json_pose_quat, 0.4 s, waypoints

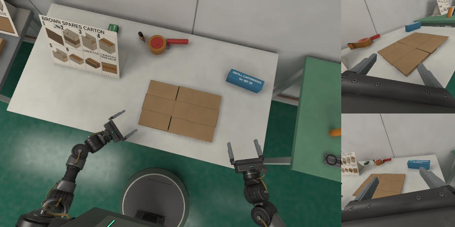R 500 -335 284, 91 35 -24, 35 -93 -3, 110. L 498 220 101, 76 -60 -23, -64 -68 -36, 110. Base. Camera 345 -49 1271, 21 5 -98, 24 -97 0
{"right": {"position": [0.500, -0.335, 0.284], "rotation": [0.124, -0.775, -0.132, -0.605], "gripper": 0.110}, "left": {"position": [0.498, 0.220, 0.101], "rotation": [0.088, 0.679, -0.393, 0.614], "gripper": 0.110}, "base": [0.000, 0.000, 0.000]}

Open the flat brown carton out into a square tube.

{"right": {"position": [0.567, -0.312, 0.227], "rotation": [0.069, -0.857, -0.083, -0.504]}, "left": {"position": [0.566, 0.218, 0.103], "rotation": [0.008, 0.821, -0.276, 0.501]}}
